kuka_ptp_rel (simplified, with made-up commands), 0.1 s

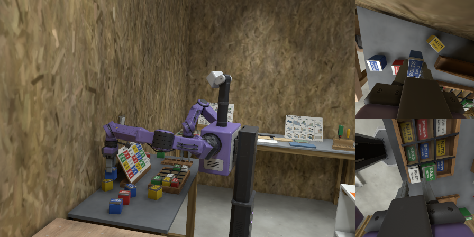R joints 124 35 71 140 -47 -85 24, 283 -70 121, 3 -1 -100, 99 14 3, 37. L joints 122 62 57 86 -42 -106 65, 536 404 152, 0 0 -100, 20 -98 0, 34. Torso joints 740. Base. Camera -301 1711 682, 34 -93 -16, -93 -35 5

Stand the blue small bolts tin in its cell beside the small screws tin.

R: PTP_REL {A1 0.21, A2 -0.39, A3 0.20, A4 0.13, A5 0.15, A6 0.08, A7 0.44}
L: PTP_REL {A1 0.26, A2 0.54, A3 -0.02, A4 0.47, A5 -0.11, A6 -0.11, A7 0.06}
L: GRIP(25.9)
SET_base({forward -4.2, left 0.0, turn_left 1.16})
